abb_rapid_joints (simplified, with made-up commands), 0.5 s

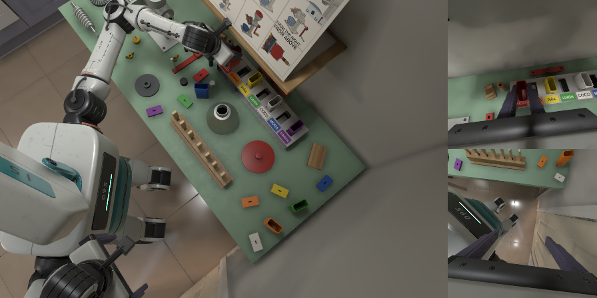R joints -10 141 64 107 154 -102 21, 250 -170 328, 0 0 -100, 64 -77 0, 128. L joints 98 81 -78 111 66 -95 65, 480 512 153, 43 37 -82, 66 -75 0, 25. Torso joints 291. Camera 474 -51 1063, -1 23 -97, 100 6 0
T_ROB_R: MoveAbsJ [-10.2,141.5,63.8,107.5,154.0,-102.5,21.4], v10, fine, tool0;
T_ROB_R: g_MoveTo 128.0;
T_ROB_L: MoveAbsJ [98.4,81.1,-78.4,110.5,65.6,-95.2,65.3], v10, fine, tool0;
T_ROB_L: g_MoveTo 25.0;
Set_torso [291.2];

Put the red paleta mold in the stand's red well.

T_ROB_L: MoveAbsJ [96.0,83.8,-79.1,108.0,64.3,-90.2,61.9], v80, fine, tool0;
T_ROB_L: g_MoveTo 20.6;
